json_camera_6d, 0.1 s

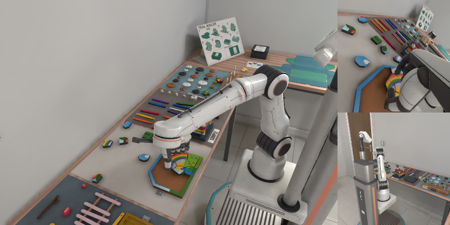R 7 194 1029, 3 81 59, 18 -58 79, 29, tips 23 32 155, 23 102 156, 9 63 97, -14 59 84, -31 57 76. Camera 787, -1 -82 -57
{"arm": {"position": [0.007, 0.194, 1.029], "rotation": [-0.983, -0.084, 0.165, 0.183, -0.583, 0.792], "gripper": 0.029, "thumb": [0.023, 0.032, 0.155], "index": [0.023, 0.102, 0.156], "middle": [0.009, 0.063, 0.097], "ring": [-0.014, 0.059, 0.084], "little": [-0.031, 0.057, 0.076]}}

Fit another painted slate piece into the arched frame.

{"arm": {"position": [-0.022, 0.171, 1.059], "rotation": [-0.979, -0.103, 0.175, 0.202, -0.583, 0.787], "gripper": 0.029, "thumb": [0.023, 0.031, 0.155], "index": [0.023, 0.101, 0.156], "middle": [0.009, 0.062, 0.104], "ring": [-0.014, 0.058, 0.090], "little": [-0.030, 0.057, 0.081]}}
